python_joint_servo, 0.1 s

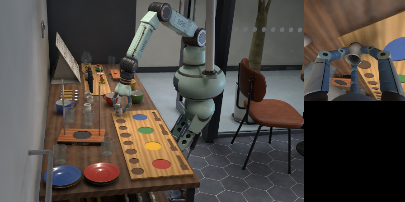R joints -43 52 87 -19 27 -77, 445 415 47, 19 8 -98, -71 70 -8, 33, tips 0 -24 146, 23 13 146, -20 12 147. Torso joints 304. Base. Camera 444 2246 834, -9 -92 -37, -100 7 5
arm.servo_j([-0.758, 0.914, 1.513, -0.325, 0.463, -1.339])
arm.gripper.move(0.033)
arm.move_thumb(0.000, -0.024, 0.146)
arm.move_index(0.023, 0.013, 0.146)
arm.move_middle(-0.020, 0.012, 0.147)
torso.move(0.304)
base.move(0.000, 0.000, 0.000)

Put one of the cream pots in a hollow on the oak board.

arm.gripper.move(0.019)
arm.move_thumb(0.000, -0.020, 0.145)
arm.move_index(0.018, 0.010, 0.145)
arm.move_middle(-0.016, 0.009, 0.146)
